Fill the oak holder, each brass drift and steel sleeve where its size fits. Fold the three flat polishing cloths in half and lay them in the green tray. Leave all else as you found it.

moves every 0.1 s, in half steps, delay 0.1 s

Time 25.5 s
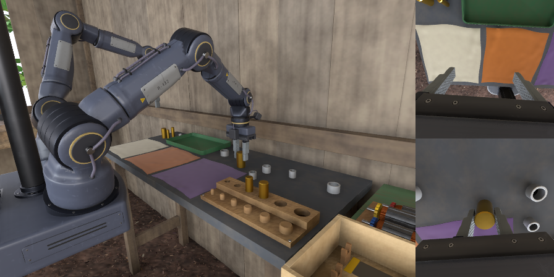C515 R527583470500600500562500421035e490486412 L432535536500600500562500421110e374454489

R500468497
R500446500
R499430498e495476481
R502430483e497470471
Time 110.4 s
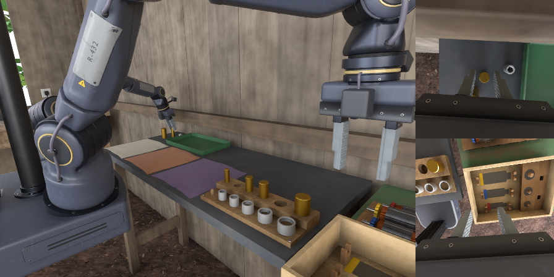C515 R555540333500600500562500421047e479463344 L444580603526594521562500421033e392502525

L497508500
hold
hold
hold
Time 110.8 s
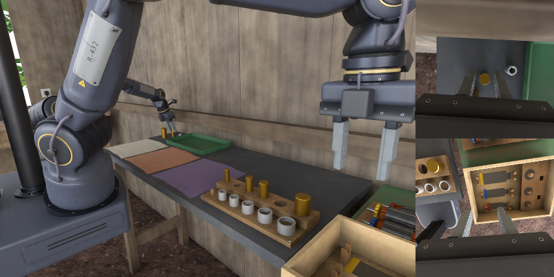C515 R555540333500600500562500421047e479463344 L444582603527594521562500421033e392502525

L499498498500500500495
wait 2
L499498498502500499495
hold
L499498498500500500495
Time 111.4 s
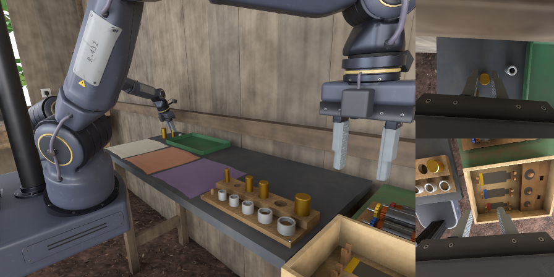C515 R555540333500600500562500421047e479463344 L444582603527594521562500421024e392502525

hold
L499500498500500500495
hold
hold
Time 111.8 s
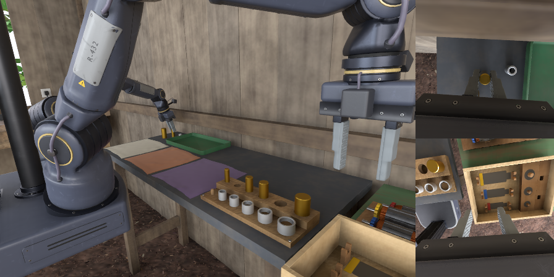C515 R555540333500600500562500421047e479463344 L444582603527594521562500421018e392502525

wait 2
L499484498
L499468498
L497444500
L497430500
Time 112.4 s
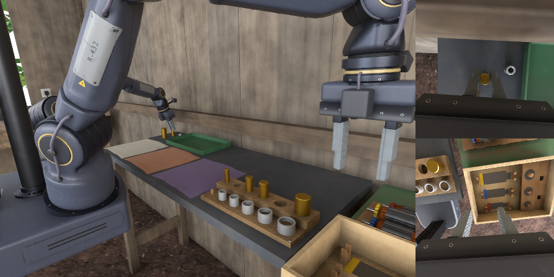C515 R555540333500600500562500421047e479463344 L444578603527594521562500421018e391499524

L499420496
L504422489
L510442465
L521466441
